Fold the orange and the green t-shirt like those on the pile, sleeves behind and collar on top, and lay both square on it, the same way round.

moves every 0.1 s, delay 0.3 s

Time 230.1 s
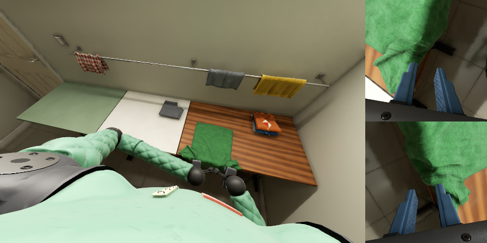C553 R569704304512587547533451581026e597659157 L524704315511587548491548413025e403648337

R513492528498513506500 L502493531495488495500e494495502
R513493530498514507500 L503493534495487495500e494495503
R514493532498514507500 L503493537495486495500e496495503
R516493535498514508500 L504493540495485494500e496495503
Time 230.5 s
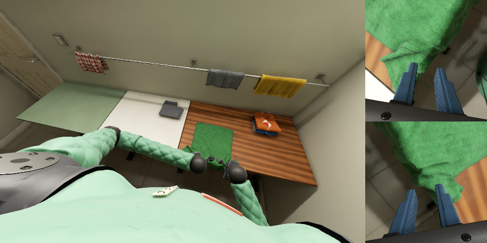C553 R573701312513590541549459577026e591667168 L525701325507591542507541409025e401646338

R516495535498514508500 L504494540495486493500e497496503
R515495536498515507500 L505495541496485494500e500498503
R514495534499515506500 L505496538496485494500e503499502
R514496532499514506500 L506497536497486495500
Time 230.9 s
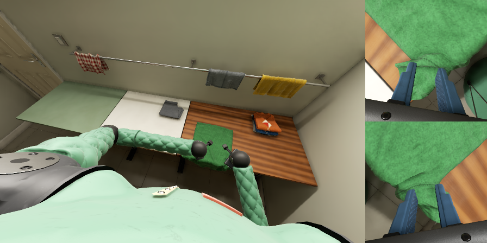C553 R580698326511593535568467566026e583675184 L527699341506593536529532410028e399644339

R513498531499514506500 L505498535497486495500
R513500531499514505500 L506500533497486495500
R513502532500515504500 L506502534497485496500
R512506533500516504500e481504544 L507506535497485496500
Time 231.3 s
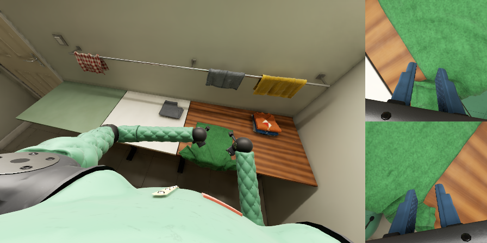C554 R587697341508595531584477550026e575681203 L529697358507595531550523417028e400643339

R513510534499517505500e481502546 L508510537498484496500
R514513535499517505500e484500548 L508513539498483496500
R514515536499517505500 L508515539497482496500
R513517536499517505500 L508517538497483496500e523505503
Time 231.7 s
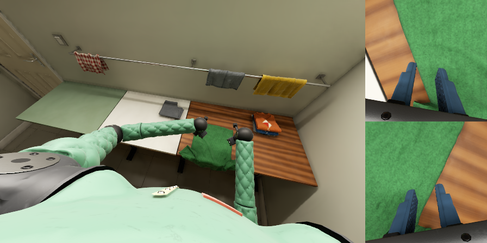C554 R592699355507596528594484530026e568683221 L532699373507596527569515429028e404645339

R512517534499517504500 L508516535497484496500e524504504
R512516531499516504500 L507516534497484497500e525504503
R510515528499514504500 L506515530498486497500
R510513524499512503500 L506513526499488497500
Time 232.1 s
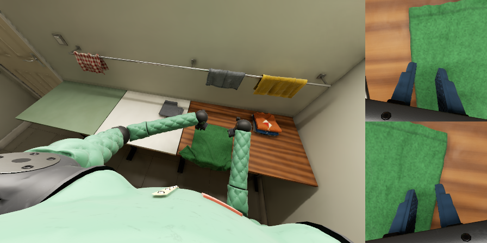C554 R598706371506597524600493505026e562682239 L535706390506597524586508449028e412648338

R508511520500510502500 L505512521499490498500
R505507513500507501500 L504507514499493499500
R503504508500504501500 L502503509500496499500
R502501504 L501501504500498499500
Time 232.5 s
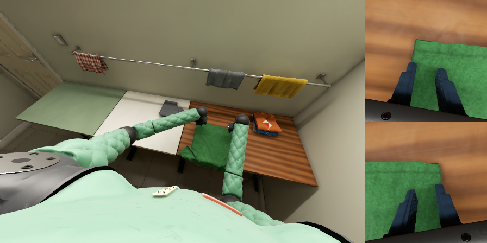C554 R603713383505598521599498483026e559679254 L538714404505598521595502469028e421650338

R501499500500501500500
hold
R500499499
L500498499
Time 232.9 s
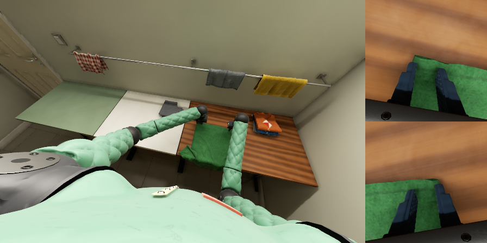C554 R604716388505598520597500476026e558678259 L539717408505598520597500476028e425651338

hold
R501499499
L501498499
R501499499
hold
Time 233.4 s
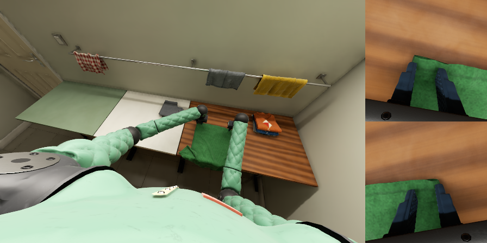C554 R605716388505598520597500476026e558678259 L539716408505598520597500476028e425651338

L500498499
hold
R500499499 L500499500
R500501499 L500501500
R500503499 L500502500
R500505499 L499504500
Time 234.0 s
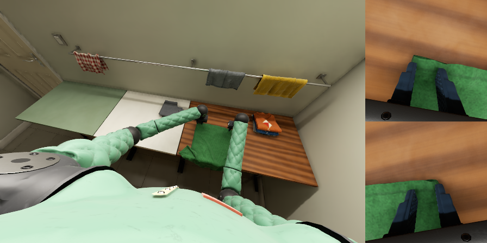C554 R605716388505598520597500476026e559678259 L540716408505598520597500476028e425651339

R501505499 L499506500
R501506498 L499506500
R500505499 L499505501
R500503499 L499503501
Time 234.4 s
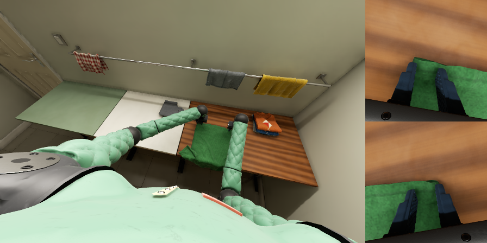C554 R605718388505598520597500476026e559678259 L539718409505598520597500476028e426651338

R500501499 L500502500
L500500499
R501500500 L500500500
R501500502 L500500501
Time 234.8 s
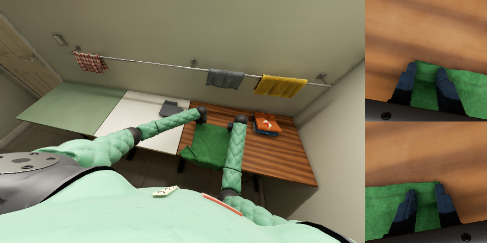C554 R605721388505598520597500476026e559678258 L539721409505598520597500476028e426651338

R501500504 L500500503
R501500507 L500500506
R502500510 L501500509
R502500513 L501500511
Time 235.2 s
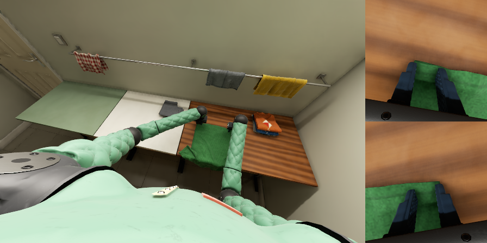C554 R605721389505598520597500476026e559678259 L539721410505598520597500476028e427651338

R503500514 L501500512
R503500516 L501500514
R503500517 L502500514e513493510
R503500519 L502500515
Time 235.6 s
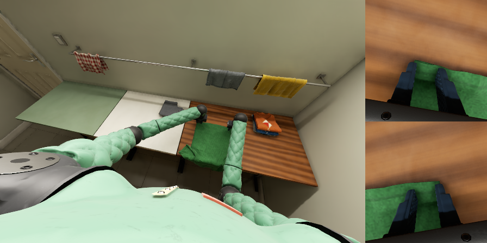C554 R606721393505598520597500476026e560677263 L540721414505598520597500476028e429651340

R503500519 L502500516
R503500519 L502500516
R503500518 L501500515
R503500519 L501500515
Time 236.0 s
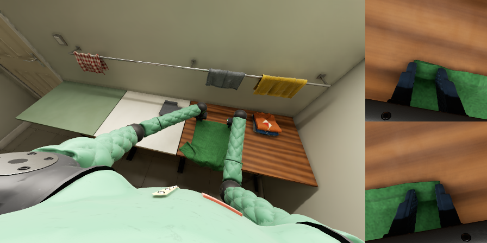C554 R607721400505598520597500476026e563674270 L541721420505598520597500476028e432648343

R503500517 L501500514
R503500516 L502500513
R502500513 L501500511
R502500511 L501500509
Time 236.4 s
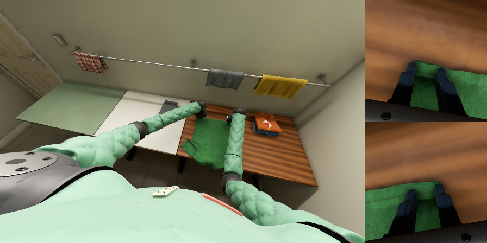C554 R608721408505598520597500476026e565671277 L541721427505598520597500476028e435646345

R501500508 L500500507
R501500506 L500500505
R500500503
hold
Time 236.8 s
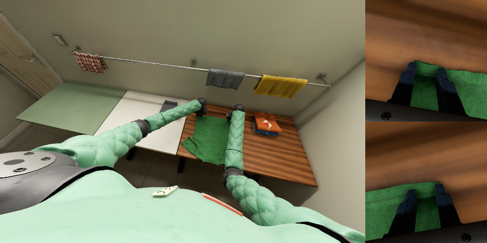C554 R609721414505598520597500476026e567668283 L542721432505598520597500476028e438645347

hold
hold
R499496499 L500499500
R498491498 L500498500
R497484497 L499497499
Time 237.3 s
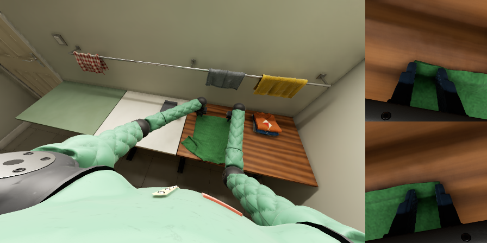C554 R610721416505598520597500476026e567668284 L542721433505598520597499476028e439644347

R496479495 L499495499500500499500
R495478493 L499495499
R494481492 L499495499500500499500
R491484489
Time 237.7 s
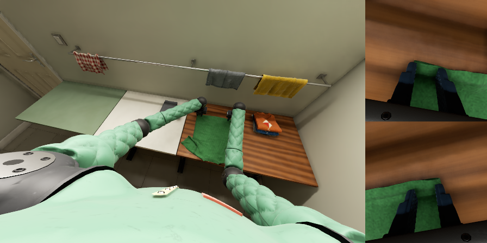C554 R609716415505598520597500476026e566668283 L542720433505598520597499476028e439644347

R487487485500501500500 L499498499500500499500
R480489480500503500500
R474488475500504500500e477506486 L499498500500500498500
R469489469500504500500e484509478 L499498500
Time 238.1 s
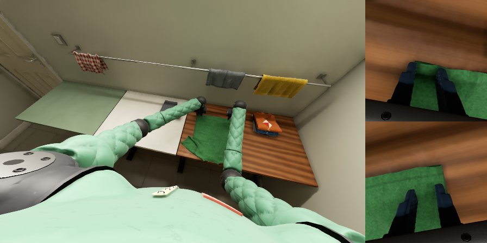C554 R605709411505598520597500475026e564669280 L542719433507598519597498476028e438644347

R466489466500505500500e492511472 L498498500500500498500
R464491466500505500500e499511470 L499498499
R462492466500506500500e498509471 L499498499500500499500
R461493466500506500500e491507473 L500499499499500499500
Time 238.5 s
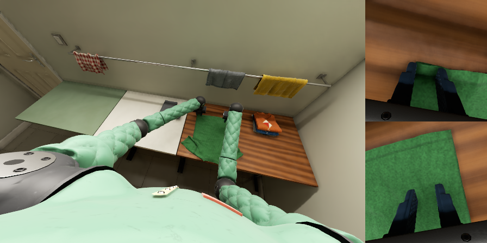C554 R594704400507598520595500470026e556674271 L541719433509598519597496476028e437645346

R460494468500506501500e496506475 L500499500
R462496473499506501500e495504481 L500499500500500499500
R465498478499505500500e488502486
R464500482500505500500e495502489
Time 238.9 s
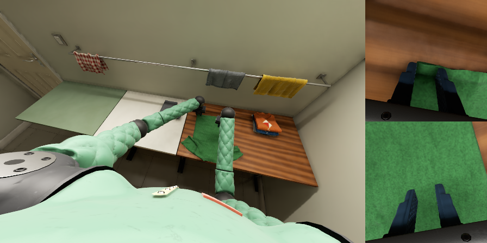C554 R576701386509598520592500461026e552678255 L541719434511598518597494476028e436645346

R464502485500505500500e498502492 L500498499
R463504487499506500500e491500495
R460506488499506500500e496500498 L500498499
R457509488499506500500e497500499
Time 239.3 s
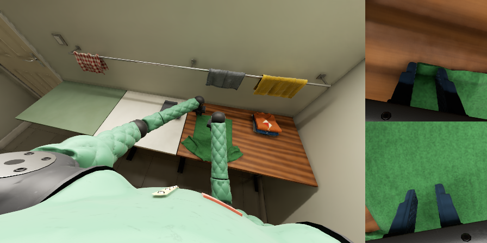C554 R561701377510598519589499454026e549680246 L541719434512598518597493476028e436645346

R457510489499507500500e496499501
R455510490498507500500e496498505
R457511491498507499500e498499508
R457513492498507499500e498499510
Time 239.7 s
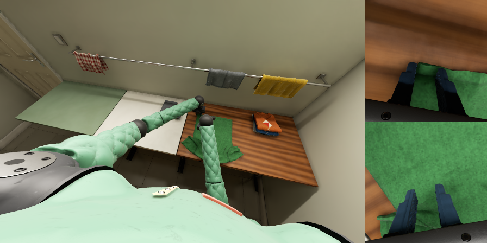C554 R542704373512598516584498446026e547681242 L541719434512598518597493476028e436645347

R459512493498506500500e504498513
R462511494499505500500e504498515
R467511494499505500500e504498515
R472509495499504500500e499497514
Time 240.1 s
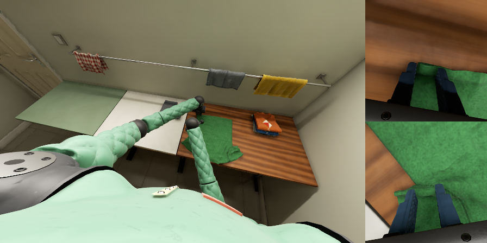C554 R523710370516598512578495437026e546681242 L541719434512598518597493476028e436645347

R477506496499503500500e499497514
R484504496499503500500e502498513
R491502497e505498512
R496500499e503498509
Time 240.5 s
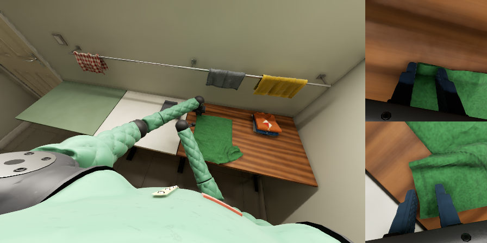C554 R509715368517598509573493432026e547680246 L541719434512598518597493476028e436645346

R499499500500500501500e500499507
hold
hold
hold
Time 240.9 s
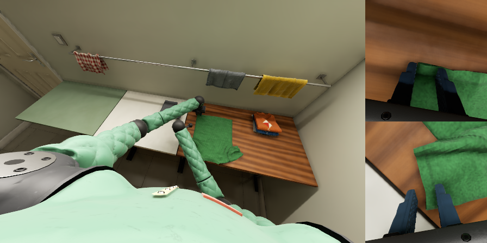C554 R506716367518598508572493431026e549680249 L541719434512598518597493476028e437645346

hold
R501500498 L500499499
R501502497 L500500499
R502505496 L499501498
R502506495 L499501498
R501507494 L499502499
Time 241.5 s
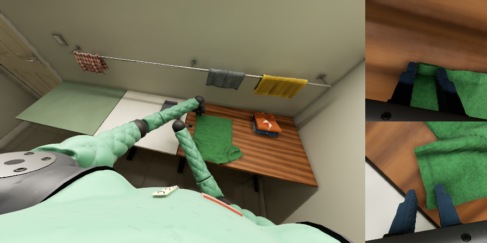C554 R506716367517598508572493431026e549680249 L541719434512598518597493476028e436645346

R501507495 L500502499
R501506496 L500501499
R501503497 L500501499
R501501497
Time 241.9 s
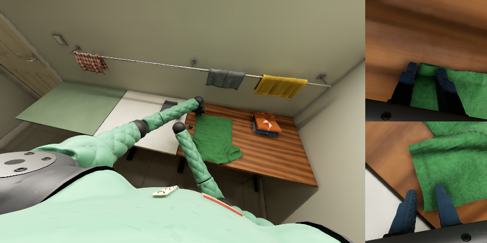C554 R506719366517598508572493431026e549680247 L540720434512598518597493476028e436645346

R501501497500500500495 L500501499500500500494
R502501497 L501501498
R503501497499500500491 L503501498500500500495
R503501496
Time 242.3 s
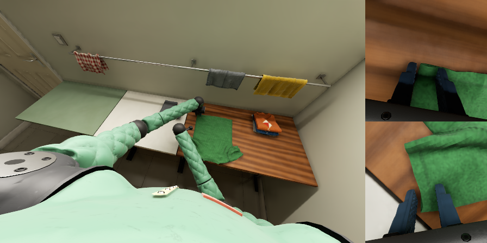C554 R506721365517598508572493431027e549680246 L540721434512598518597493476028e437645346

R503501497500500500495 L503501498500500500495
R503501497 L503500498
R503501497500500500497 L503501498500500500497
R504501497 L503501499
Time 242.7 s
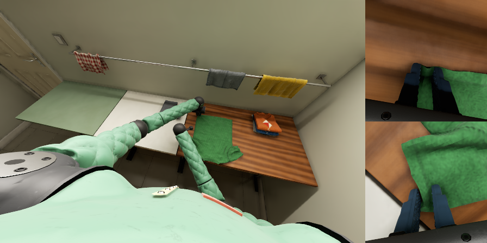C554 R507721365517598508572493430017e549680246 L541721434512598518597493476017e437645346

R503501497500500500497 L502501499500500500497
R503501497 L502501498
R503501497500500500503 L502501498500500501504
hold
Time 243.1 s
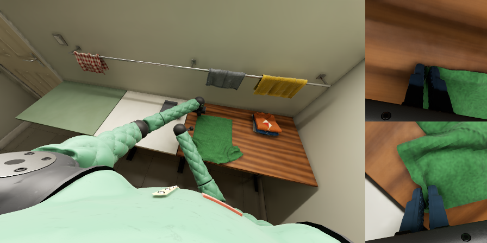C554 R507721364517598508572493430009e550681245 L542721434512598518597493476008e438645346

hold
R502501498500500500495 L501501499501500500495
hold
hold
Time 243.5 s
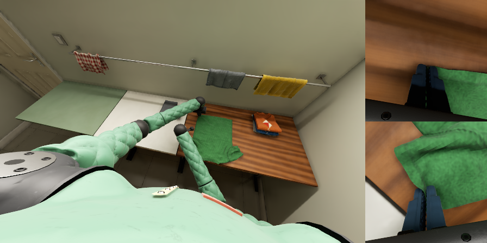C554 R508721363517598508572493431004e550681245 L543721434511598518597493476004e439645347

hold
hold
hold
hold
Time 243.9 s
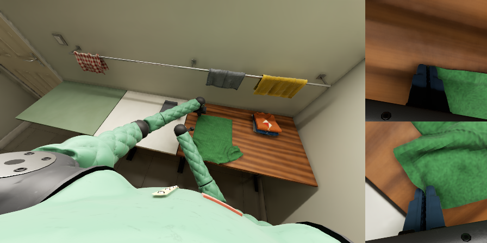C554 R508721363517598508572493431003e550681244 L543721434512598519597493475003e439645347

hold
R502497499501497501500 L500499499500500502500
R502492498501495503500 L500497499500500503500
R504486498501494505500 L501495498501499504500e508494507
R505483498501493505500 L502492498502499505500
R507482497501492505500 L504491498502500506500
R509482497501491506500 L505491498501500506500
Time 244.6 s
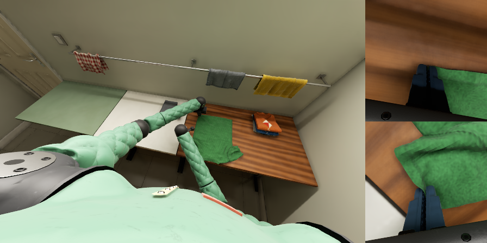C554 R508720363514599509574495433003e552681243 L543720434510598519597495475003e439645347

R513481496502490507500e521500500 L506490497501500506500
R516482495502490507500 L507490497502500507500
R520482495502490507500 L509490498502500507500
R523482494502489508500 L510491497502500507500
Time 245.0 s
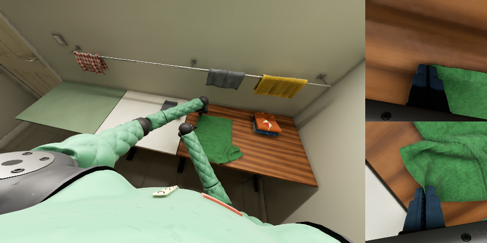C554 R511712362505599512582503443003e557682241 L544718433502598521597503476003e442643349

R526484493502489508500 L511492496502500508500
R528486492502489508500 L513491495502500508500
R530488492502488508500 L514491496502500508500
R531491492502488508500 L514493496502500508500
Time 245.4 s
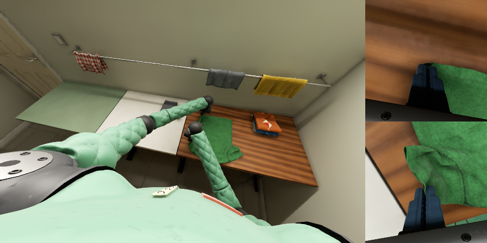C554 R519705360492599515589513456003e567682238 L547714432492597523596514476003e447641351

R532494492502488508500 L513495496502500508500
R532497492502488508500 L514496495502500508500
R530500492501489508500 L512497496502500508500
R528503492501488508500 L512498496502500508500
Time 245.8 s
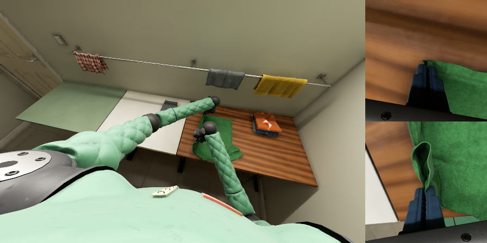C554 R531700357478596515593525473003e580681233 L552712431481595526594526477003e456638353

R525506493502488508500 L511500496502500507500
R523509493502489508500 L509500497502500507500
R520511494502490507500 L507501497501500507500
R516512495502490507500 L506502498501500507500
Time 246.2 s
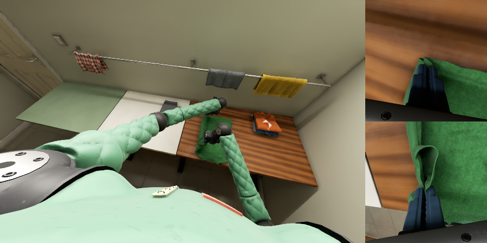C554 R544700354464593512592537490003e593679227 L558711430470591529590537478003e466635353

R512513497502490507500 L505503497502500506500
R510513497501491506500 L503503497502500506500
R506512498501492505500 L501503499501500505500
R503512498502493505500 L501503499501500505500
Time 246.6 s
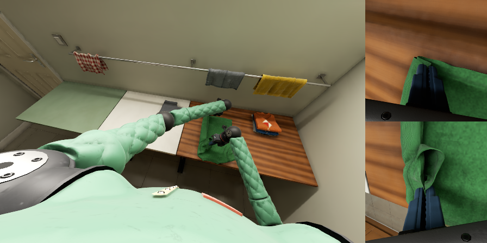C554 R553705352452587509588548506003e601676224 L562712429460586531586547479003e476633352

R502511498502493504500 L500502498501500504500
R501509498501494504500 L499501499501500504500
R500505499 L499500499
hold
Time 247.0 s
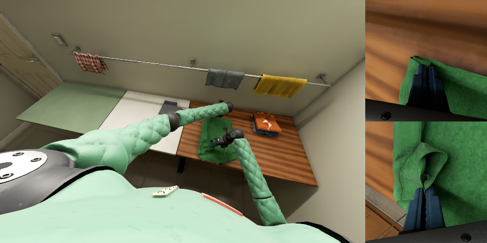C554 R556711351444583504582555518003e605675224 L563715428453582533581554480003e483632350

hold
hold
hold
hold
